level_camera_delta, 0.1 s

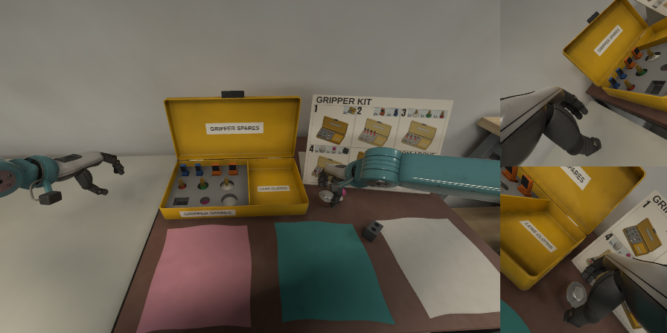R 240 453 391, 0 100 -1, -9 1 100, 66, tips 15 6 124, 21 87 125, 4 87 125. L -387 380 374, 7 96 26, -26 27 -93, 50, tips 15 -14 125, 21 -79 126, 4 -80 126. Base. Head -14 41. Camera 497, 0 66 75, 100 0 0

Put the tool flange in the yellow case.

R500513500500500500501t500499500i500500500m500500500 L500500500500500500499t499500500i500500500m500500500 B500500500 E499500
